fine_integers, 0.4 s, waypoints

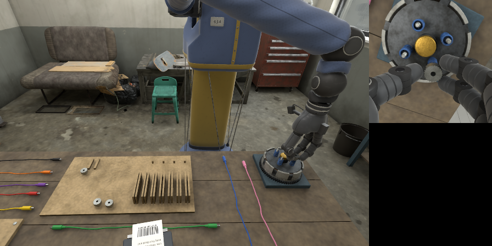R 734 193 117, 0 1 -100, -38 92 0, 20, tips 0 -22 176, 15 21 178, -15 21 178. Base. Camera 1228 -190 579, -82 -1 -57, -2 100 1
73383,19251,11732,-6095,30765,68,2007,0,-2166,17592,1517,2081,17780,-1517,2102,17801,0,0,0

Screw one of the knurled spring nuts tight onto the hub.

73537,19521,11830,-17886,25768,-18,2222,0,-2284,17642,1517,2111,17773,-1517,2130,17797,3,-4,-5
